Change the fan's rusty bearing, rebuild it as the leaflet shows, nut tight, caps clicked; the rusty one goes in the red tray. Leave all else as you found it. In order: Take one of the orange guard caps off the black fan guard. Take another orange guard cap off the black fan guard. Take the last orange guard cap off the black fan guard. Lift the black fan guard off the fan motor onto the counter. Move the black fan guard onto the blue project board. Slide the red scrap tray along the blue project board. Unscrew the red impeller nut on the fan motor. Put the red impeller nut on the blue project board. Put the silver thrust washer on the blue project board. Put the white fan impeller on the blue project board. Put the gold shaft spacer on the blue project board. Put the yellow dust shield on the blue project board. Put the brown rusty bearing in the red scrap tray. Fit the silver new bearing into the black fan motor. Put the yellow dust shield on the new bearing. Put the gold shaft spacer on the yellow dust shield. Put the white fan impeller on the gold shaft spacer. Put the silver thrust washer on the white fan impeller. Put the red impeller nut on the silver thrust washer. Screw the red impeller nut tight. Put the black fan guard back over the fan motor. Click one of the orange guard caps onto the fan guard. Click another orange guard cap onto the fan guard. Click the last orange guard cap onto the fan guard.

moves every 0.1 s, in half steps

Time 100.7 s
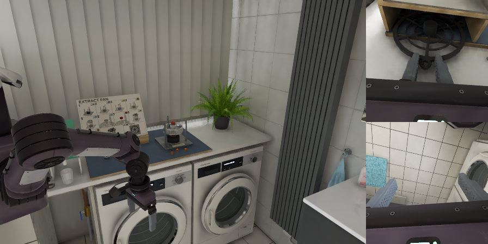C520 R466649417500600500430500572110e433546357 L318678608580539545549500413027e266589533

L495500497500496500500
L492500494
L493500495
L497498498500498500500
L501498498
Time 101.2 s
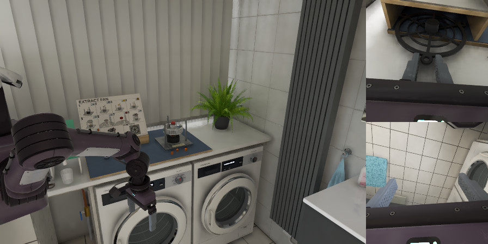C520 R466649417500600500430500572110e433546357 L317679608579539547551499414027e266589533

hold
hold
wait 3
L501498498502500501497
L501498498502500501496
hold
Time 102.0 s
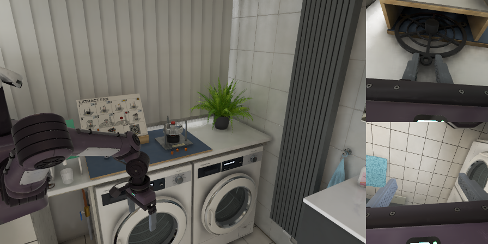C520 R466649417500600500430500572110e433546357 L317679608579539547551500414027e266589533

hold
hold
L498498499500500500497
hold
L500498497500500500497
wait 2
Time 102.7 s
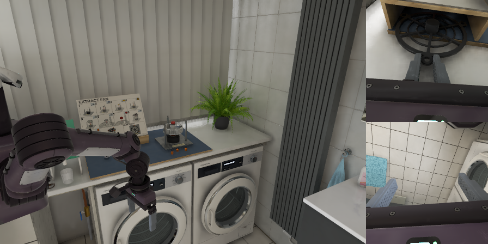C520 R466649417500600500430500572110e433546357 L317679608579540547551500414020e266589533

L500498497500500500496
L500498497500502500508
hold
hold
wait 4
L502496501501502498500
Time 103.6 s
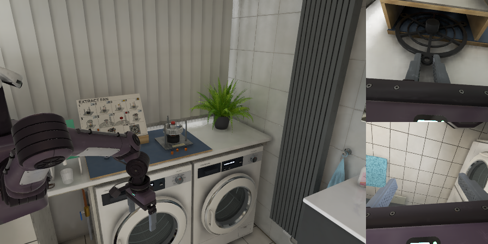C520 R466649417500600500430500572110e433546357 L317679608579540547551500414020e266589533

L503494507502506497500
L503492510502508497500
L506494509502508497500
L506494509502506497500
L505494506501504496500
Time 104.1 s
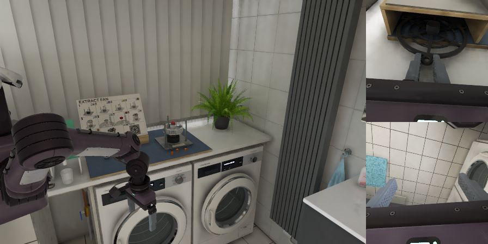C520 R466649417500600500430500572110e433546357 L318678611583537542546500411020e268593535

L503494502
hold
hold
L510496507502500497500
L520492517505500493500
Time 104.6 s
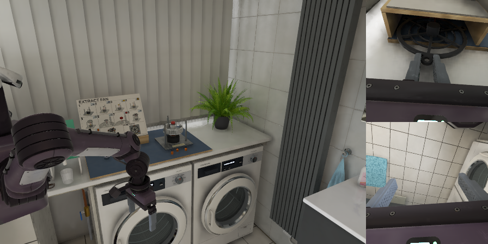C520 R466649417500600500430500572110e433547357 L319678613584535542545499410020e269595536

L526492519505500493500
L527492514505498493500
L528492513503498492500
L528490513503500492500
L528490513506500492500
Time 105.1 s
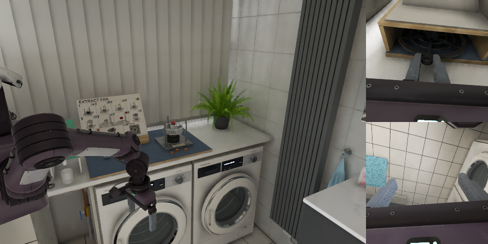C520 R466649417500600500430500572110e433547357 L327676618586528543545499411020e272599539

L528490513506500492500
L529492511504500491500
L529490511504500491500
L529492511505500493500
L528494513503500495500
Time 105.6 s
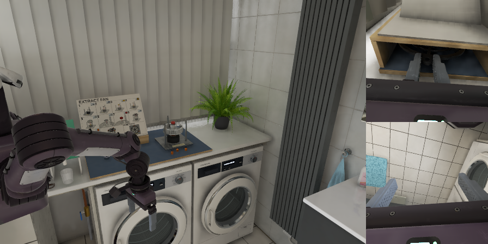C520 R466649417500600500430500572110e433547357 L335674622588520544545500411020e276604541

L529494511
L529496511
L527496510
L525498510501500498500
L523496509
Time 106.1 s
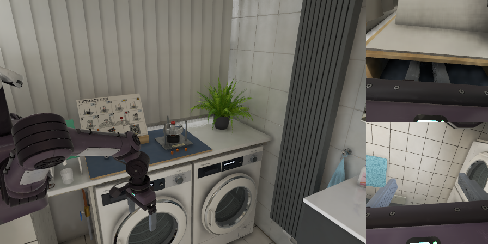C520 R466649417500600500430500572110e433547357 L342674625588518544545500411020e279607543

L520496507
L518496506
L515498506
L515498506
L515498506
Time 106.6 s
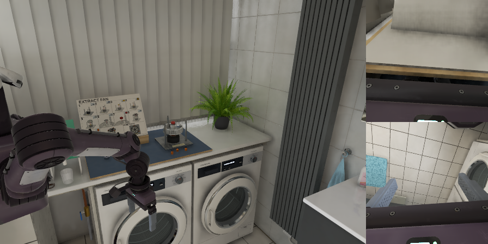C520 R466649417500600500430500572110e433547357 L348674628588517544545500410020e281609544

hold
hold
L501496496
hold
hold
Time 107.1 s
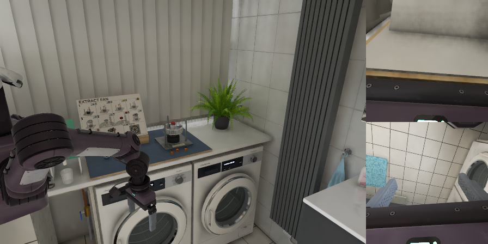C520 R466649417500600500430500572110e433547357 L349674629588517544545500411020e281609544

L481496489500500500490
L462498478
L449498471
L448498470499500502500
L450498470498500503500
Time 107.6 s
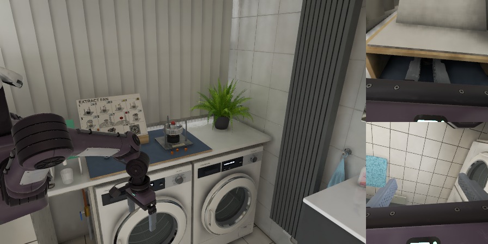C520 R466649417500600500430500572110e433547357 L339674624588518544545500411020e277605542

L452502468497500508500
L452508468495502511500
L450510467492502514500
L450510467491500516500
L450508467493498517500e472460477
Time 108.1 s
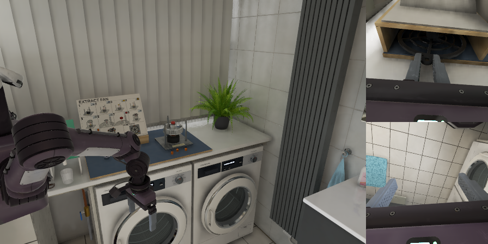C520 R466649417500600500430500572110e433546357 L326676615586529543545499411020e271597538

L449508468494500515500e476468478
L449506468494500513500e481474482
L449506468495500511500
L450506470496500509500
L459504475497498505500
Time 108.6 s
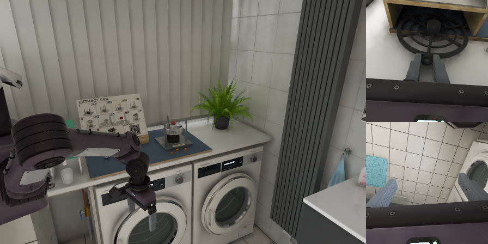C520 R466649417500600500430500572110e433547357 L312678607581541542546500411020e266590533

L468500480498498503500
L471500482
L476500485
L485502490
hold
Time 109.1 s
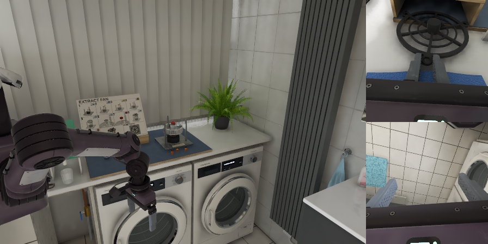C520 R466649417500600500430500572110e433547357 L305679603580542542546500411019e265589532

hold
hold
L500498497500500500525
hold
hold
hold
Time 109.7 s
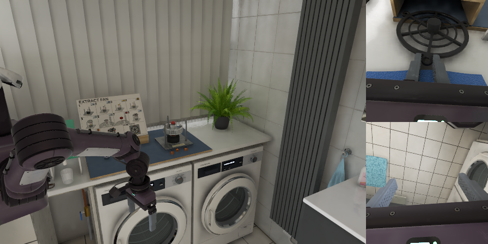C520 R466649417500600500430500572110e433547357 L305679603580542542547500411019e265589532

hold
hold
hold
hold
L491486491499500504500
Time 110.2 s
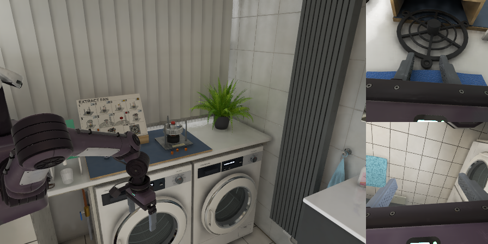C520 R466649417500600500430500572110e433547357 L305679603580542542546500411044e265589532

L478466482496500509500
L470454476495502511500
L471454475496504509500
L481468482497504505500
L494486491499502502500
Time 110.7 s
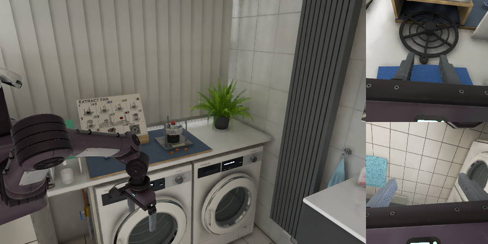C520 R466649417500600500430500572110e433547357 L298669598578550539545500411044e263576526

L500496497
hold
hold
R498496496 L500494497
R500488497e502488501 L500486497e497490498
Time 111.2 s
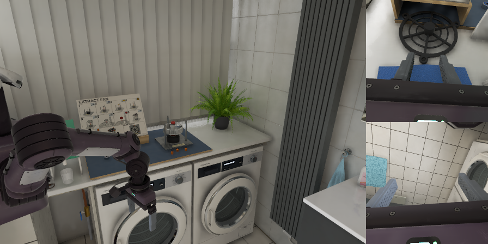C520 R466649417500600500430500572110e432547357 L298669598578550539545500411044e263575525

R500478497e503476502 L500476497e497476498
R500466497e503464502 L500464497e500466500
R500456497e499458502 L500456497e500458500
R501448496e496456499 L500446497e501450496
R501450496e497458500 L498448496e501452496
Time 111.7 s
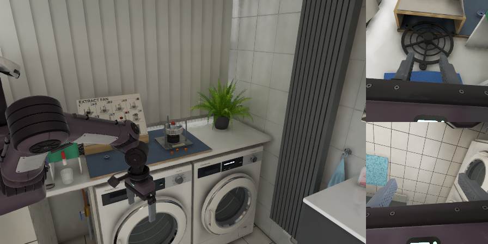C520 R466638417500600500430500572110e432537356 L298659598578550539545500411044e262565524

R500456497e500458503 L500454497e500458500
R500460497e502458504 L500458497e502460501
R500460497e502460501 L501458498e502460501
R500462497e502462501 L500462497e502462501
R498462496e502462501 L500460497e500462500
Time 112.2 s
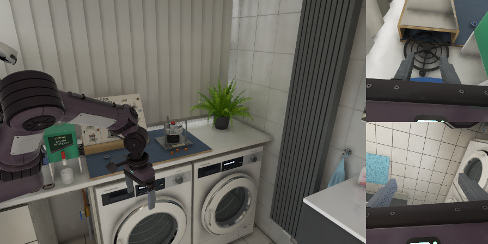C520 R466627417500600500430500572110e432525357 L298647598578550539545500411044e262554524

R498462496e502460501 L500458497e500460500
R500460497e502458501 L500458497e500460500
R500458497e500458503 L500458497e502460501
R501460496e500460503 L500460497e502460501
R501462496e502460501 L500458497e500460500
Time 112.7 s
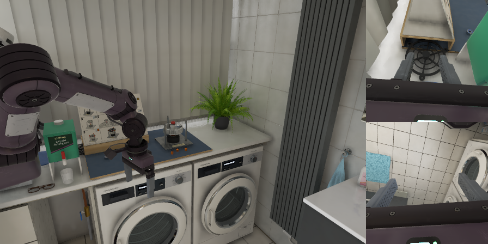C520 R466615417500600500430500572110e432514357 L298636598578550539545500411044e262543524

R500460497e502460501 L500458497e500458500
R500462497e503460502 L501460496e502460501
R500468497e505462503 L501466496e501466506
R500480497e508472503 L500478497e501478506
R500492497e503486502
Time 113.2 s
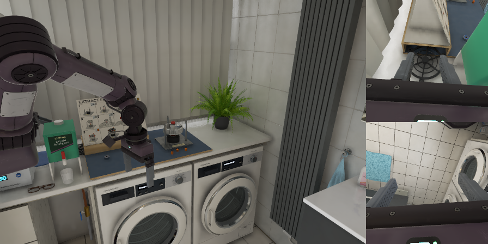C520 R466607417500600500430500572110e433504357 L298627598578550539545500411044e262533525

Re502498501 L500496497
hold
hold
hold
hold
L498500499497498500500
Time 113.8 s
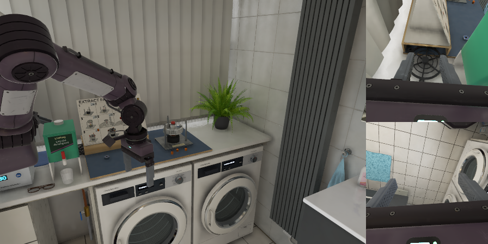C520 R466607417500600500430500572110e433504357 L298627598578550539545500411044e262533525

L499506504494494501500
L499512509491490499500
L501520513487486498500e496512499
L500530517481480499500e492514497
L499536522477474498500e496516502
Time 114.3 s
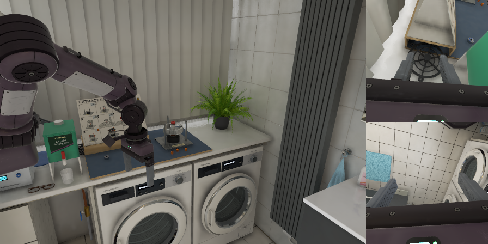C520 R466606417500600500430500572110e433504357 L298632602573554541555489417044e262535525

L498542523472470497500e496520502
L500548524468468497500e496524502
L501550523465464497500e498524506
L502552521463460501500e500522507
L504554518460458501500e500526507
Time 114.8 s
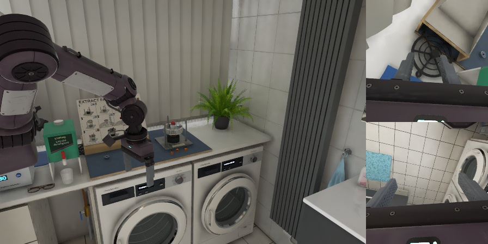C520 R466606417500600500430500572110e433504357 L299646609561566544577465446044e261542527

L505552511460456501500e501528508
L507548505459456503500e505526511
L508542499460456504500e506526512
L509536494461456507500e508524513
L509528487460456508500e510524514
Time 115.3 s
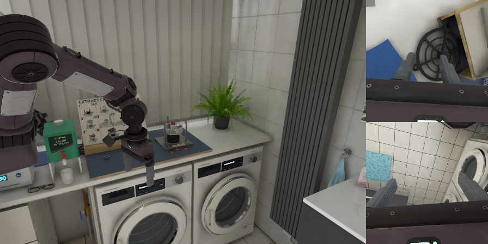C520 R466606417500600500430500572110e433504357 L301659611541583537590456499044e262549529

L510518483461458509500e510522517
L509510477465460512500e514520518
L509500474469462512500e514514518
L505492472471466514500e517514517
L504486471472470515500e520512519
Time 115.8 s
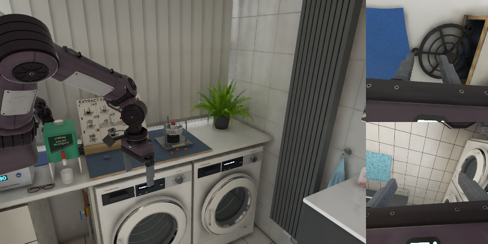C520 R466606417500600500430500572110e433504357 L303662606521596519585472545044e265554533

L500480473477472515500e518510520
L500478473481476516500e517510517
L499476474482478514500
L498474479486482512500
L497478480490486510500
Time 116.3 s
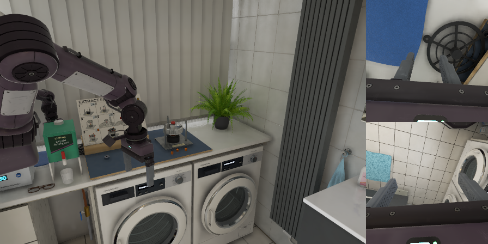C520 R466606417500600500430500572110e433504357 L303656600505600504575493566044e269555536

L497482483491490509500
L498486489494494505500
L499490494498496503500
hold
hold
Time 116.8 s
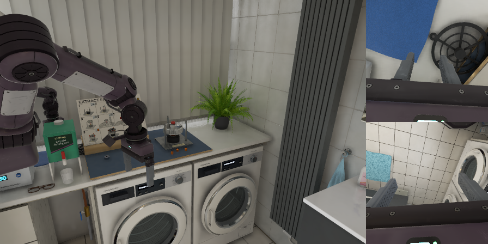C520 R466606417500600500430500572110e433504357 L303653598500600500571500571044e270555537

L504500498
L520512510
L540526523
L556538532501502496500
L565546536502502494500
